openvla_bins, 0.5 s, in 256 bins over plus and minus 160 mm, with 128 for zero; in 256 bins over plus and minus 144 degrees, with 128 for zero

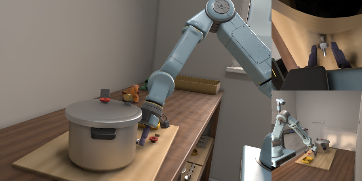R 14 155 742, -35 91 -23, -83 -19 52, 36. Camera 335, 8 -97 -21

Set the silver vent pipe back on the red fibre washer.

125 128 129 128 128 128 126
